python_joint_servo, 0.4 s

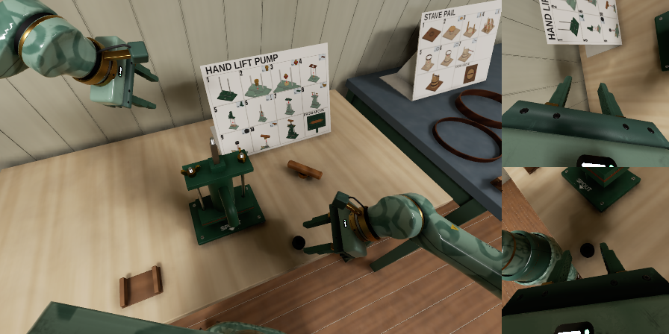R joints 35 48 -56 114 -120 66 -66, 366 -97 54, -3 67 -74, 100 4 0, 54. L joints 107 71 -95 119 -132 70 -55, 543 300 299, 63 -14 -76, -77 -2 -63, 50. Torso joints 315. Base. Head 9 52. Camera 149 12 584, 61 10 -79, 16 -99 0
right.servo_j([0.604, 0.838, -0.984, 1.987, -2.094, 1.149, -1.145])
right.gripper.move(0.054)
left.servo_j([1.860, 1.233, -1.662, 2.085, -2.297, 1.223, -0.965])
left.gripper.move(0.050)
torso.move(0.315)
base.move(0.000, 0.000, 0.000)
head.move(0.158, 0.908)

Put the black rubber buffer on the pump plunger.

right.servo_j([0.578, 0.760, -1.025, 1.889, -2.133, 1.096, -1.165])
